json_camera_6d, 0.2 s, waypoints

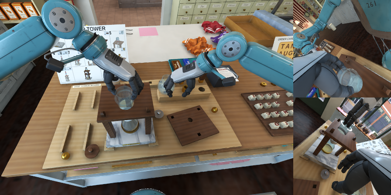R 119 -15 498, 0 63 78, -99 -12 10, 35, tips 15 22 124, 24 72 126, 7 72 126. L -69 -14 403, -2 61 79, -99 -13 8, 44, tips 15 -16 124, 24 -75 125, 7 -75 125. Base. Camera 1319, 0 -63 -78
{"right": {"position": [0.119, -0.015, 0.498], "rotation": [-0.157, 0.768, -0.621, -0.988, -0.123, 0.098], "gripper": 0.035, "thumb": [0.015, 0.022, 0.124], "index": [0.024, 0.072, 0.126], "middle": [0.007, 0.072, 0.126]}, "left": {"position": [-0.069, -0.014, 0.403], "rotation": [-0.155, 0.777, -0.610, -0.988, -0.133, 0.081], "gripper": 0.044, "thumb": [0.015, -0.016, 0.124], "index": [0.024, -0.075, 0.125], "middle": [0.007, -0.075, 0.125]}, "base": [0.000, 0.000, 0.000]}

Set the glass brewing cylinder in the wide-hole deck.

{"right": {"position": [0.119, -0.015, 0.498], "rotation": [-0.157, 0.768, -0.621, -0.988, -0.123, 0.098], "gripper": 0.035, "thumb": [0.015, 0.022, 0.124], "index": [0.024, 0.072, 0.126], "middle": [0.007, 0.072, 0.126]}, "left": {"position": [-0.069, -0.010, 0.406], "rotation": [-0.156, 0.777, -0.610, -0.988, -0.134, 0.081], "gripper": 0.029, "thumb": [0.016, -0.037, 0.121], "index": [0.023, -0.064, 0.123], "middle": [0.006, -0.064, 0.122]}, "base": [0.000, 0.000, 0.000]}
